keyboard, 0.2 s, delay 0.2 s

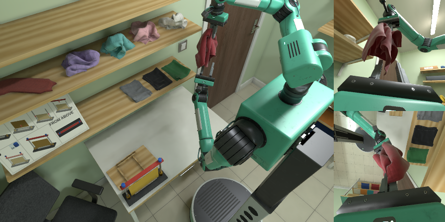R 232 622 1017, 1 100 -1, -82 1 57, 3. L 231 786 991, 22 -79 58, 96 8 -26, 38. Base. Camera 1405, -1 77 63, 100 1 0

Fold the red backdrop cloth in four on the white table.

R> x3
